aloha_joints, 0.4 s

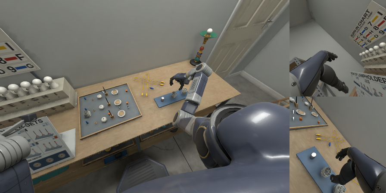R joints 31 38 17 74 24 -94 -63, 511 -450 146, 2 0 -100, 93 36 2, 58, tips 15 10 124, 24 82 125, 7 83 125, -10 41 66, -22 39 60. L joints 82 28 -73 134 -39 -82 34, 398 457 393, 34 71 -62, -45 -46 -77, 96, tips 15 12 123, 21 -106 124, 4 -106 125, -13 -107 122, -28 -104 102. Torso joints 609. Base. Head -22 52. Camera 102 -29 713, 57 -23 -79, -38 -93 0
[1.430, 0.486, -1.270, 2.345, -0.686, -1.435, 0.586, 1.00, 0.015, 0.012, 0.123, 0.021, -0.106, 0.124, 0.004, -0.106, 0.125, -0.013, -0.107, 0.122, -0.028, -0.104, 0.102, 0.549, 0.661, 0.303, 1.289, 0.423, -1.639, -1.097, 0.60, 0.015, 0.010, 0.124, 0.024, 0.082, 0.125, 0.007, 0.083, 0.125, -0.010, 0.041, 0.066, -0.022, 0.039, 0.060, 0.609, 0.000, 0.000, 0.000, -0.386, 0.911]

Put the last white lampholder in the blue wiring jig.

[1.432, 0.485, -1.270, 2.345, -0.685, -1.434, 0.586, 1.00, 0.015, 0.012, 0.123, 0.021, -0.106, 0.124, 0.004, -0.106, 0.125, -0.013, -0.107, 0.122, -0.028, -0.104, 0.102, 0.548, 0.660, 0.303, 1.289, 0.423, -1.638, -1.097, 0.60, 0.015, 0.010, 0.124, 0.024, 0.083, 0.125, 0.007, 0.083, 0.125, -0.010, 0.041, 0.067, -0.022, 0.039, 0.060, 0.609, 0.000, 0.000, 0.104, -0.385, 0.911]
